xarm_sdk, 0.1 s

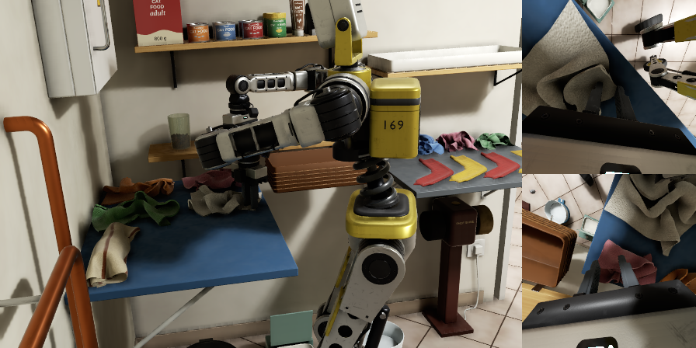R 404 -289 132, 0 0 -100, 51 86 0, 33. L 336 -114 17, 1 -1 -100, -82 58 -1, 23. Base. Camera -67 1287 588, 24 -92 -31, -97 -24 -5
right.set_servo_cartesian([404.4, -288.5, 132.0, -180.0, 0.0, 149.4])
right.set_gripper_position(258)
left.set_servo_cartesian([336.5, -113.7, 17.4, -179.3, -0.1, -125.3])
left.set_gripper_position(180)
base.move(0.0, 0.0, 0.0)

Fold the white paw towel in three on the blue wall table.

right.set_servo_cartesian([404.9, -288.7, 132.0, -180.0, 0.0, 149.4])
left.set_servo_cartesian([336.8, -112.8, 11.9, -180.0, 0.1, -125.2])
left.set_gripper_position(160)
